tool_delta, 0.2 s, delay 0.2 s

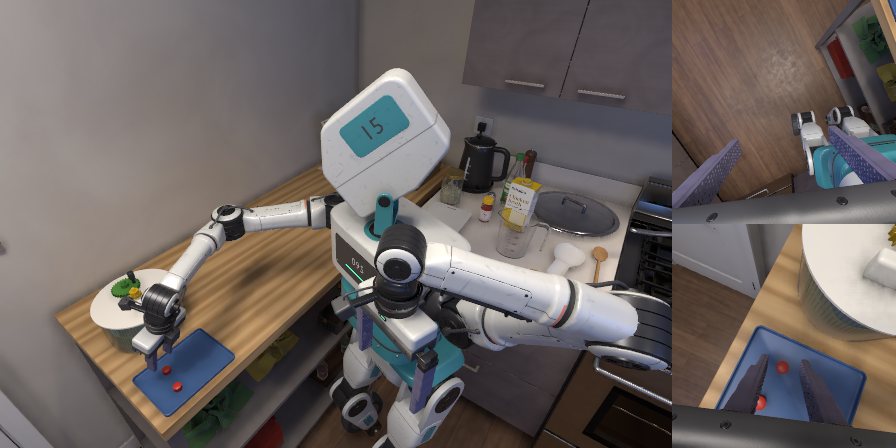R -483 851 621, -32 94 12, 36 0 93, 45. L 77 578 387, 0 100 0, -53 0 85, 128. Base. Camera 919, -1 57 82, 100 2 0

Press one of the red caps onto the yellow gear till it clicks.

R491500524 B500500500
